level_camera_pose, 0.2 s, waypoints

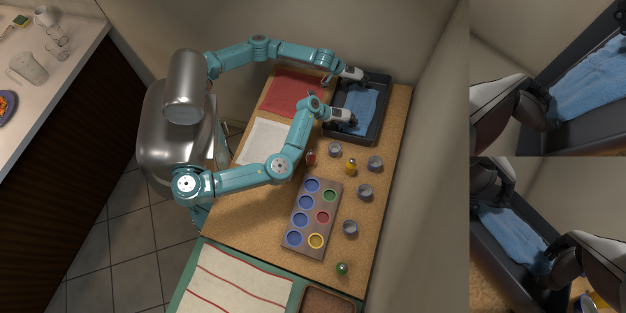R 211 1138 675, 18 98 8, 97 -16 -16, 46, tips 15 16 124, 21 77 125, 4 77 126. L 287 1138 852, 17 98 7, -97 16 16, 45, tips 15 -16 124, 21 -77 125, 4 -77 125. Base. Camera 1984, -19 88 44, 98 21 0
R553785419518598508597484484046t500500500i500500500m500500500 L572785463517598507403516516045t500500500i500500500m500500500 B500500500

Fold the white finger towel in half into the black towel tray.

R553780419518598508597483484046i500500501 L572780463518598508403517516045
